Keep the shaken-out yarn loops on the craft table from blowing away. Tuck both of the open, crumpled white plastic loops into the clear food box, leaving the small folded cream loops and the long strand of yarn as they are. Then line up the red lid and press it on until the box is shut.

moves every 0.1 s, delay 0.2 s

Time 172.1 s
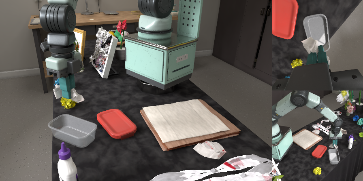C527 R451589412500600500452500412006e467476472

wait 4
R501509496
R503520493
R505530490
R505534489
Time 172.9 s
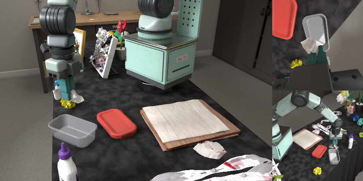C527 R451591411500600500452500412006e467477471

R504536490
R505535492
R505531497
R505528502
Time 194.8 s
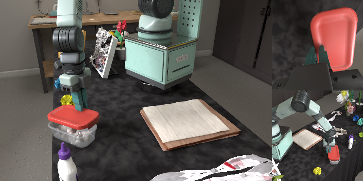C527 R456606422507600497451501413011e459483474

hold
hold
R501502500
R501504500
R501506500
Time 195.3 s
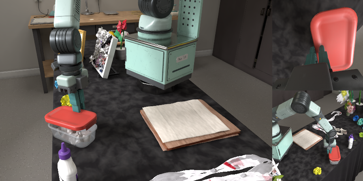C527 R455607422507600496452500412011e459484474

R500505499
R500505499
R500505500
R502504500
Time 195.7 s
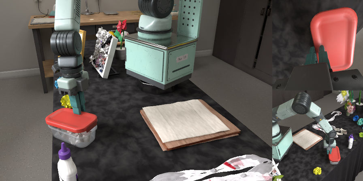C527 R455609422507600496452500412011e458485473

R504502499
R504501499500500501500
R502501499500500502500
R501502499500500504500
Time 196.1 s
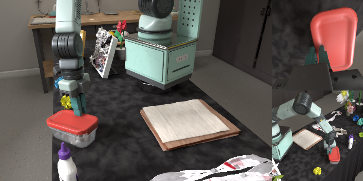C527 R456610421507600496452500412011e459486472

R501503500500500506500
R501504500499500506500
R501504500497500506500
R500504500496500504500
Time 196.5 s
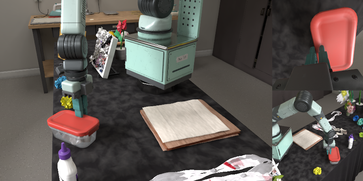C527 R457611421501600496452497413011e462485468

R500504500496500503500
R499503499
R498501498499500501500
R498500497500500500500
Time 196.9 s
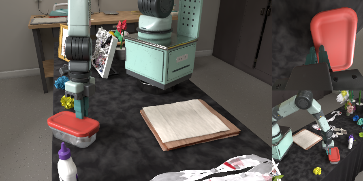C527 R457613421496600491452490413011e467483465

R499500498501500499500
R499500498503500498500
R499500498505500498500
R500500499506500497500
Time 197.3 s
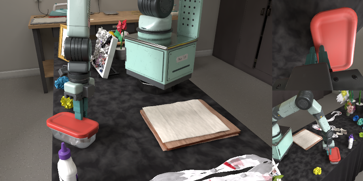C527 R456613420496600492452491413011e467483464

R500500500505500497500
R500501501503500498500
R500503501
R500503500
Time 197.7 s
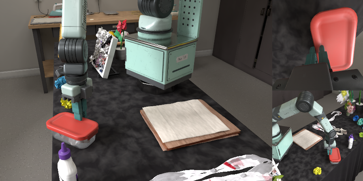C527 R456613420500600499452499412011e464486465

R500503500
hold
R500500500
hold
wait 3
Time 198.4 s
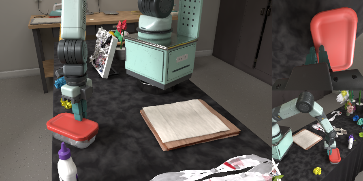C527 R456614420500600500452500412011e463487465

hold
R500500500500500500513
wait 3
R499499499
R497495495
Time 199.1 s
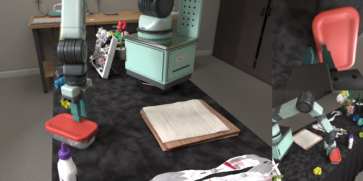C527 R456614420500600500452500412024e463487465

R494491490
R491492483
R489498480
R490504482
